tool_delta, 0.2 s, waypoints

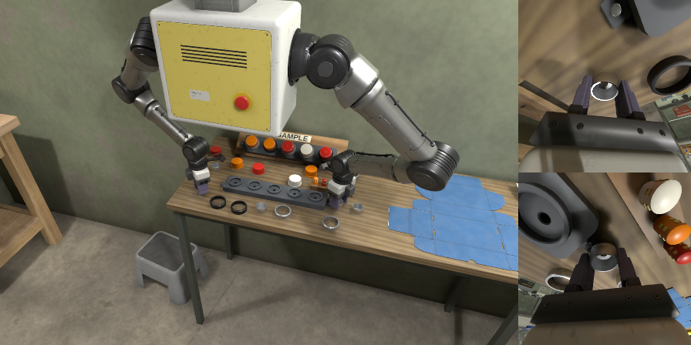R 278 889 984, 0 100 0, 75 0 66, 39. L -231 889 1071, 0 100 0, 44 0 -90, 40. Base. Camera 914, -1 61 79, 100 1 0

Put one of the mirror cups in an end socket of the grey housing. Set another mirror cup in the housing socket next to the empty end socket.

R500500500500500500494 L500499500500500500492 B500500500
